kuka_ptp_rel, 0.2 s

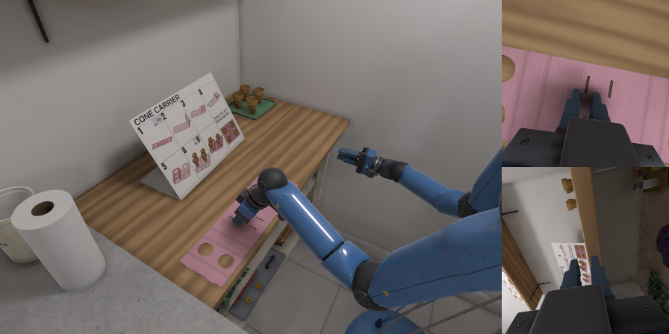R joints 36 -4 79 -76 48 159, 548 -358 862, 98 17 0, 0 0 -100, 20. L joints -9 15 94 -8 -84 17, 619 164 880, 45 7 -89, 16 -99 0, 20. Torso joints 683. Base. Camera 193 610 1591, 50 -59 -64, -76 -65 0

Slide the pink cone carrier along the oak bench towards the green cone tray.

R: PTP_REL {A1 0.02, A2 -0.06, A3 0.10, A4 -0.02, A5 0.02, A6 0.03}
L: PTP_REL {A1 -2.28, A2 0.38, A3 -0.67, A4 -0.99, A5 -0.01, A6 2.20}
